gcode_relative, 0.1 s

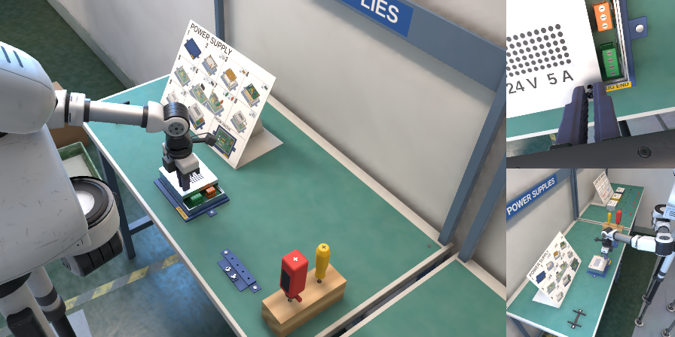R 531 262 80, 1 0 -100, 11 -99 0, 8. Base. Camera 211 -682 1094, 35 62 -70, 87 -49 0

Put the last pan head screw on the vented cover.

G91 G1 X0.3 Y-0.4 Z-2.2 A0.0 B0.0 C0.0 S0.3
